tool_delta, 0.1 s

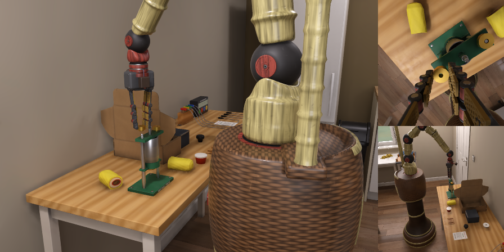R -169 313 1196, 0 100 0, 83 0 55, 27. Base. Camera 1432, 0 26 96, 100 1 0

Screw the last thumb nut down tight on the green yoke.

R500501506500500500494
